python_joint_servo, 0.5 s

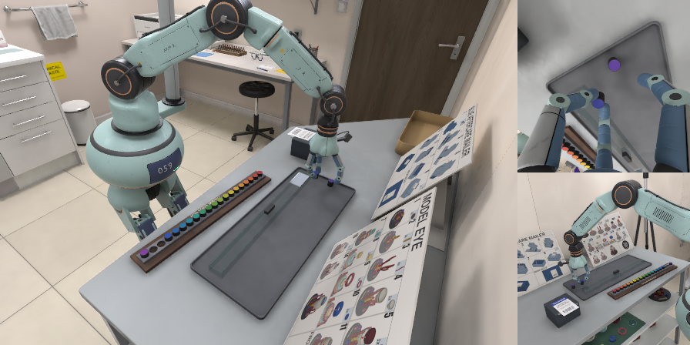R joints -22 50 75 -3 50 85, 555 227 59, -1 0 -100, 48 -88 0, 49, tips 0 -17 147, 54 31 147, -14 10 147. Torso joints 300. Base. Camera 798 -527 604, -44 69 -58, 84 55 2
arm.servo_j([-0.379, 0.873, 1.309, -0.053, 0.869, 1.481])
arm.gripper.move(0.049)
arm.move_thumb(0.000, -0.017, 0.147)
arm.move_index(0.054, 0.031, 0.147)
arm.move_middle(-0.014, 0.010, 0.147)
torso.move(0.300)
base.move(0.000, 0.000, 0.000)

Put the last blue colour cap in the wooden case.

arm.servo_j([-0.245, 0.665, 1.642, -0.039, 0.742, 1.606])
arm.gripper.move(0.034)
arm.move_thumb(0.000, -0.012, 0.145)
arm.move_index(0.054, 0.031, 0.148)
arm.move_middle(-0.009, 0.002, 0.144)
